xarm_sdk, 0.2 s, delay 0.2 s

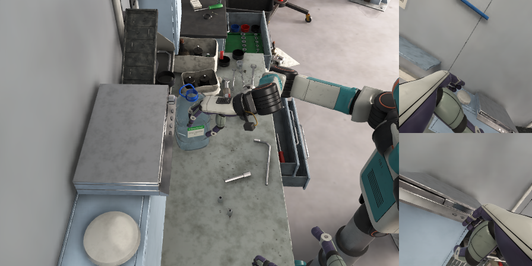R 595 -121 27, 42 8 -90, 87 -33 37, 46, tips 15 17 122, 21 78 123, 4 78 123, -12 78 120, -27 80 107. L 447 334 274, 43 -85 -31, -89 -45 0, 93, tips 15 10 122, 21 -103 119, 4 -105 123, -13 -106 119, -28 -102 98. Camera 595 555 841, 0 -63 -78, -100 -2 1
right.set_servo_cartesian([594.6, -121.4, 27.1, 157.6, -12.0, 74.0])
right.set_gripper_position(419)
right.move_thumb(15.2, 17.1, 122.0)
right.move_index(21.5, 78.0, 123.2)
right.move_middle(4.1, 78.0, 123.3)
right.move_ring(-12.4, 78.2, 119.7)
right.move_little(-27.4, 79.8, 106.8)
left.set_servo_cartesian([446.6, 333.8, 274.1, -179.3, -72.2, -64.1])
left.set_gripper_position(850)
left.move_thumb(15.0, 9.8, 122.0)
left.move_index(21.3, -103.4, 119.1)
left.move_middle(4.0, -104.9, 122.9)
left.move_ring(-12.6, -105.6, 119.4)
left.move_little(-28.4, -101.5, 98.4)

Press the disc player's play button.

right.set_servo_cartesian([599.6, -129.2, 21.5, 158.0, -12.2, 73.6])
right.set_gripper_position(420)
right.move_thumb(15.3, 17.2, 122.0)
right.move_index(21.4, 78.2, 123.2)
right.move_ring(-12.4, 78.4, 119.7)
right.move_little(-27.4, 79.9, 106.6)
left.set_servo_cartesian([446.3, 334.6, 274.0, -179.3, -72.2, -64.1])
